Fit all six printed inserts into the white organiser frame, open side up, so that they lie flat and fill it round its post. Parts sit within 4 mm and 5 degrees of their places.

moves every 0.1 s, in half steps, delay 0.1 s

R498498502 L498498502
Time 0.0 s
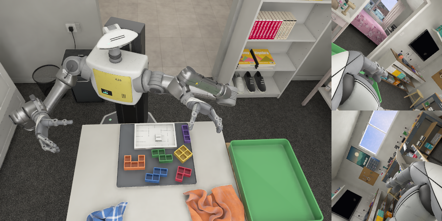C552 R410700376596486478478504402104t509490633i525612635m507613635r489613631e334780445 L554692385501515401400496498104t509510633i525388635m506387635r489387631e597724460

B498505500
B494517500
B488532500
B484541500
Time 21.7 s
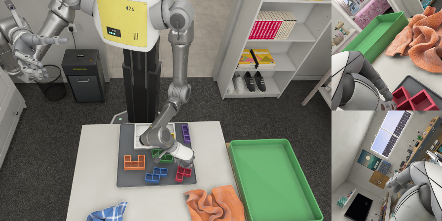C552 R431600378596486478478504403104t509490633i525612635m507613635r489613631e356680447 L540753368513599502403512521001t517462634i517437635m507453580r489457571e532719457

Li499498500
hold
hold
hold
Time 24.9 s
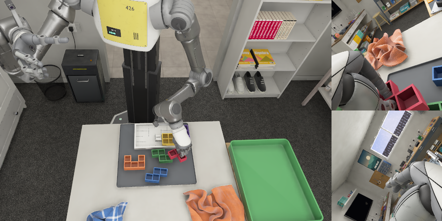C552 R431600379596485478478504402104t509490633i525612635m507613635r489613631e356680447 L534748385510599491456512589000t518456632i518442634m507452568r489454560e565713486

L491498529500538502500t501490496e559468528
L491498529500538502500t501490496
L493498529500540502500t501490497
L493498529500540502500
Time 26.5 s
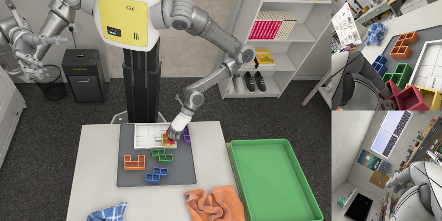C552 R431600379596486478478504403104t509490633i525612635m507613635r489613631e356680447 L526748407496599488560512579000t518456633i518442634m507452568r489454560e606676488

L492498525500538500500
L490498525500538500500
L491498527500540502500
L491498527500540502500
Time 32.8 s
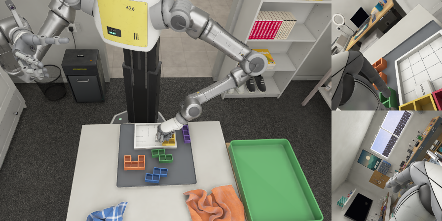C552 R431600379596486478478504403104t509490633i525612635m507613635r489613631e356680447 L513750398493598480592514536010t515468634i516431636m507453581r489457571e607667456

L470498398496470504500
L470498398496470504500
L470500398494470505500e447562467
L471504404494470505500
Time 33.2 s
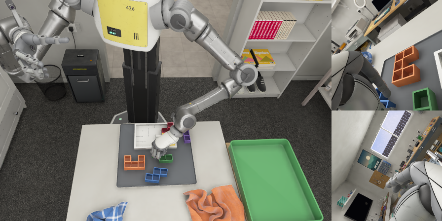C552 R431600379596486478478504403104t509490633i525612635m507613635r489613631e356680447 L507750376494597477582518555010t515468634i516431636m507453581r489457571e598679450

L473508412494472503500
L480516442496480502500
L489520471
L497514490498496500500
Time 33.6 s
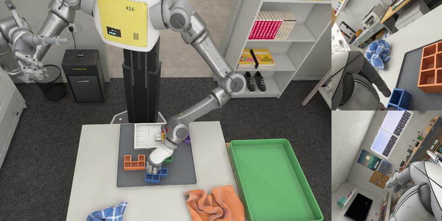C552 R431600378596486478478504403104t509490633i525612635m507613635r489613631e356680447 L503753363495597475573520565010t515468634i516431636m507453581r489457571e590687446

hold
hold
hold
L498518502498500498500
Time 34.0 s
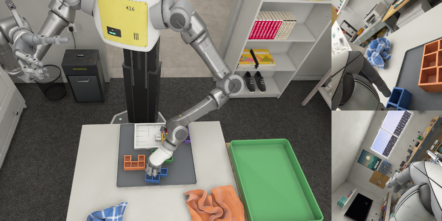C552 R431600379596486478478504403104t509490633i525612635m507613635r489613631e356680447 L503754362496597474572521566010t515468634i516431636m507453581r489457571e588689447

L498534500t500498500i500502500
L498534500498500498500t501495500i501506500
L500524502t501495500
L498512504t500499500i500502500
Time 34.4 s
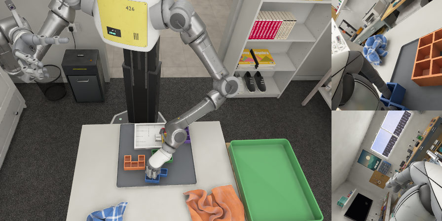C552 R431600379596486478478504403104t509490633i525612635m507613635r489613631e356680447 L503760362497596473573521566006t516465634i517435636m507453580r489457571e585693448

L500504502t500495498i500506498m500500499r500500499
L500500502t501492498i501509497m500500496r500500497
Lt500492498r500500497
Lt500492498m500500497r500500497
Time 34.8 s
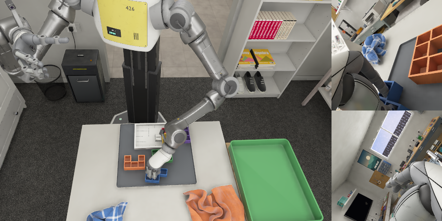C552 R431600379596486478478504402104t509490633i525612635m507613635r489613631e356680447 L503761362497596473573521566002t516463634i517437635m507452577r489457569e584694449

L500496502t500491497i501509497m500500497r500500497
L500484502t500491497m500500497r500500497
L498466504t500491497m500500497r500500497
L500444518t500491498m500500497r500499497
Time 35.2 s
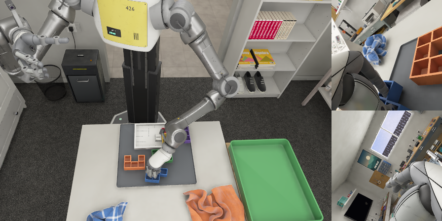C552 R431600379596486478478504402104t509490633i525612635m507613635r489613631e356680447 L503759362497596473573521566002t516463634i517437635m507452574r489457566e585693449

L498432538500498500500t500490498i501510497m500500497r500499497
L499448570500494500500t501489497i502511497m500500497r500499497
L500472599500494500500t501487496i502512496m500500497r500499498
L499492613500494500500t501486495i503513495m500500497e513516587
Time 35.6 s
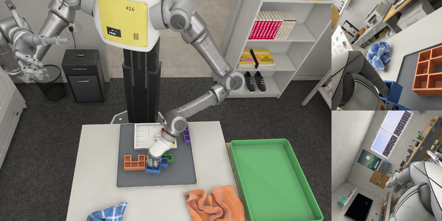C552 R431600379596486478478504402104t509490633i525612635m507613635r489613631e356680447 L503749372497596473571521567002t516463634i517438635m507452571r489455562e590690453

L497498615500492500500t501485495i502514495m500499498r500498499e505518592
L497502613500492500500t501485495e500520599
L499502611500492500500t501485495e496516603
L499500611500492500500t501485495e494510607
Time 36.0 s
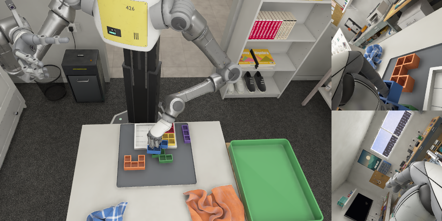C552 R431600379596486478478504402104t509490633i525612635m507613635r489613631e356680447 L503748399499596473567521572002t516463634i517438635m507451568r489453560e592694479

L499500611500494500500t501485495
L499504609500494500500t501486495
L500506599500494500500t501486495
L499512572t501486495
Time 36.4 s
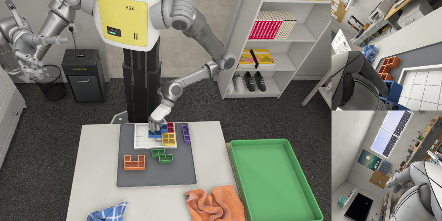C552 R431600379596486478478504402104t509490633i525612635m507613635r489613631e356680447 L503749421500596472563521575002t516462634i517438635m507451568r489453560e589694503

L498516542500498498500t500486495
L500512516t500486495
L500504504t500486495
Lt500485495
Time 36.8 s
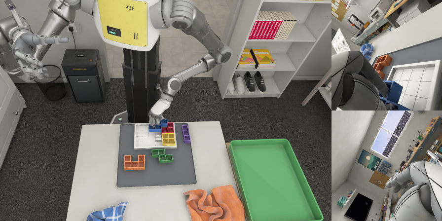C552 R431600379596486478478504402104t509490633i525612635m507613635r489613631e356680447 L503751426501596472562521575002t516463634i517438635m507451568r489453560e587693510

Lt500485496
Lt500485496
Lt500485495
L500502502502500498500t500485495
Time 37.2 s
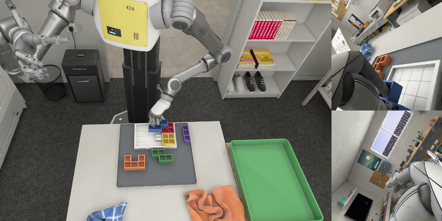C552 R431600379596486478478504402104t509490633i525612635m507613635r489613631e356680447 L503751426501596472562521575002t516462634i517438635m507451568r489453560e587693510

L498506504504500496500t500486495
L496510504503500494500t500486495
L496516502t500486495e495510490
L498520502t500486495e494508497
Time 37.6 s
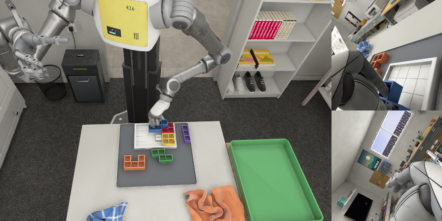C552 R431600379596486478478504402104t509490633i525612635m507613635r489613631e356680447 L502754427504597474563517576002t516462634i517438635m507451568r489453560e586695508

L500524502t500486495e492506503
L502524502t500486495e490506505
L502524502t500486495e492504503
L502518502t500493498i501507498e496504500
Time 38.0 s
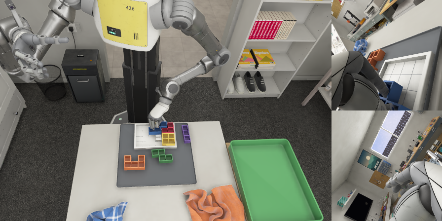C552 R431600379596486478478504403104t509490633i525612635m507613635r489613631e356680447 L503759427504597474563517576002t516462634i517438635m507451568r489453560e585696509

Lt500500501i500501500e498502500
L500502502t500501500i500499500
hold
Lt500501499i500499499
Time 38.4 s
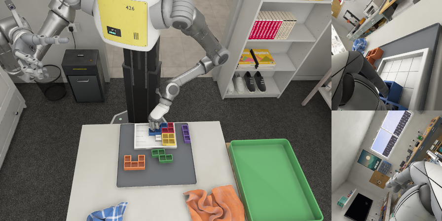C552 R431600379596486478478504402104t509490633i525612635m507613635r489613631e356680447 L503760427504597474563517576004t516464634i517436636m507451568r489453560e584696510

Li500499500
Lt499503500i499497500
Li499497500
L500496502
L500482502m500500502r500502504
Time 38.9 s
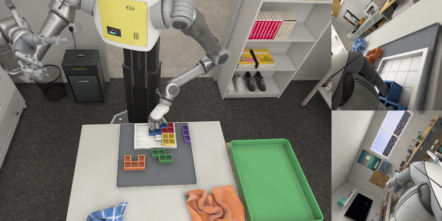C552 R431600379596486478478504402104t509490633i525612635m507613635r489613631e356680447 L503760427504597474563517576008t516467634i517433635m507451568r489453560e584696510

L502468502500498500500t500502500i500497500m500503504r500502505
L518456500500488500500t499505500i500494500m500501504r500501506e511488505
L540452496502476500500t499508500i500491500m499501507r500501506e508486517
L556464495502468498500t499510500i500490500m499500506r500501505e499490530
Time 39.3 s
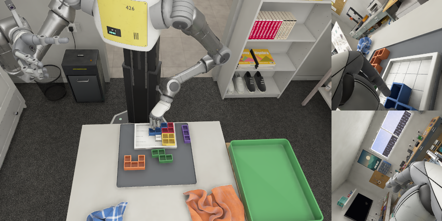C552 R431600379596486478478504402104t509490633i525612635m507613635r489613631e356680447 L507752426506597476556517581016t515472634i517427635m507453574r489455568e586694511

L562482494504464498500t499508500i500492500m500500505e488496537
L566494494504460498500r500501502e480498538
L565498492504460498500m500500503e477502536
L566500494502460498500e477504530
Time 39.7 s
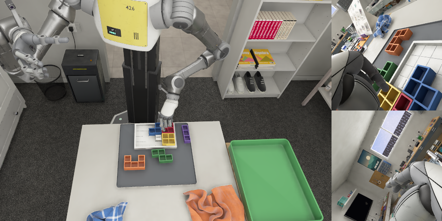C552 R431600379596486478478504402104t509490633i525612635m507613635r489613631e356680447 L521750425513597481532514594027t514479634i517419635m507453579r489457571e584692519

L567500491502460498500e476506526
L567500491504460498500
L567502491504460498500
L566506494504462500500
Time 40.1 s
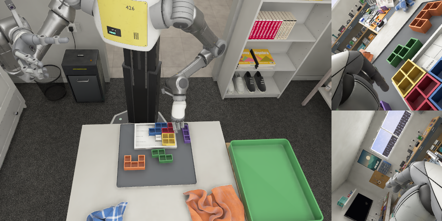C552 R431600379596486478478504402104t509490633i525612635m507613635r489613631e356680447 L535750423518598488504511599028t514480634i517419635m507453580r489457571e579693524

L560512494504466500500
L544518496502474498500
L524520498500484498500e488512497
L510514501e497506494
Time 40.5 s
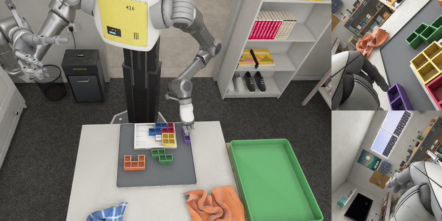C552 R431600379596486478478504402104t509490633i525612635m507613635r489613631e356680447 L544753422519598494486509599028t514480634i517419635m507453580r489457571e576695525

Le500504496
hold
hold
L502518502502500500500
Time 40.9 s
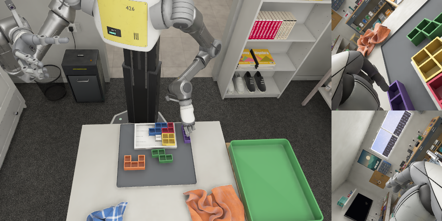C552 R431600379596486478478504402104t509490633i525612635m507613635r489613631e356680447 L545754422520598494485509598028t514480634i517419635m507453580r489457571e576696525

L502534502t500498500
L502534502t501495500i500504500
L500524502t502492500i500508500
L500514502t502490500i500510500
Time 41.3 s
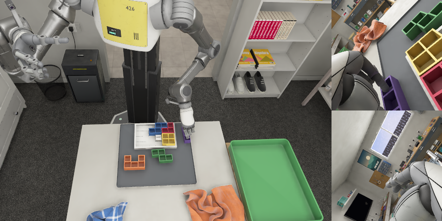C552 R431600379596486478478504403104t509490633i525612635m507613635r489613631e356680447 L545761422520598495485508598021t514475634i517422635m507453580r489457571e574697525

Lt502490500i500511500
Lt500497499i500504499m500500499r500500499
Lt500491497i501509497m500500497r500500497
Lt501486496i502515496m500500496
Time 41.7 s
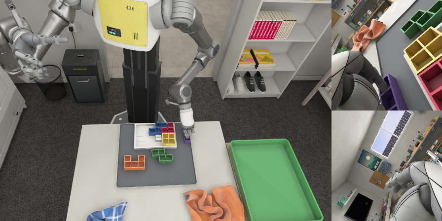C552 R431600379596486478478504402104t509490633i525612635m507613635r489613631e356680447 L545761422520598495485509598019t515474634i516424636m507453580r489457571e574697525

L500498502t501486496i502514496r500500497
L498486502t501484496i502515496m500500497r500500497
L498468502500502500500t501485496m500500497r500500497
L492448503500508500500t501484497m500500497r500500497
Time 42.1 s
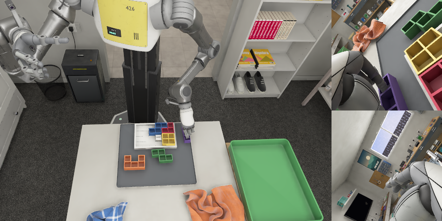C552 R431600379596486478478504402104t509490633i525612635m507613635r489613631e356680447 L545760422520598495485508599018t515473634i516425635m507453575r489457566e574697525

L482436504500514500500t501484497m500500497r500499497e533480489
L471450507500524500500t501484497m500500497r500499497
L461472508500532500500t501484496m500500497
L457488510500538500500t501484496m500500497r500499498
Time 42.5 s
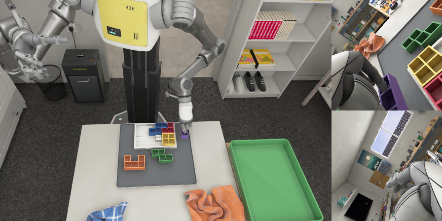C552 R431600379596486478478504403104t509490633i525612635m507613635r489613631e356680447 L540749422519598492498508600018t515473634i516425635m507453571r489456563e580693524

L455494510500538500500t501484496m500499498
L457498510500538502500t501484496m500499498r500499499
L457498508500538502500t500484496m500499499r500498499
L455498508500538502500t500484496m500499499
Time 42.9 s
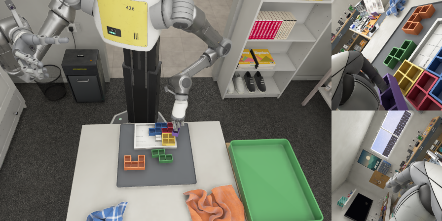C552 R431600379596486478478504402104t509490633i525612635m507613635r489613631e356680447 L530748424516598487529508595018t515473634i516425635m507452568r489454561e588688518

L455498508500538502500t500484496e538484452
L457498508500538502500t500484496
L457498508500538502500t500484496
L457500508500538502500t500484496
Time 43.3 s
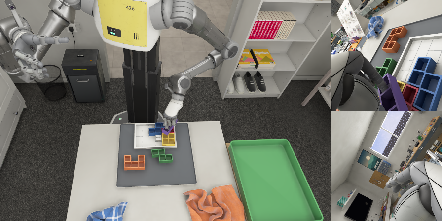C552 R431600379596486478478504403104t509490633i525612635m507613635r489613631e356680447 L520748425511598483554508584019t515473634i516425635m507451568r489453560e595686509

L457500508500538500500t500484496
L455500508500538500500t500484496
L455498508500540502500t500484496
L457498508502540502500t500484496
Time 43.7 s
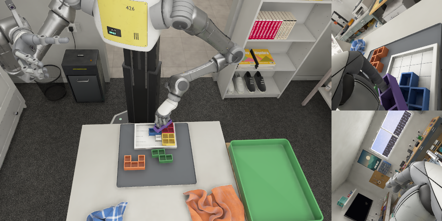C552 R431600379596486478478504403104t509490633i525612635m507613635r489613631e356680447 L512748426507598480573508568019t515473634i516425635m507451568r489453560e599684500

L457498508502538502500t500484496
L457498508500538502500t500484496i502515497
L455498508500538502500t500484496
L455500508502538502500t500484496
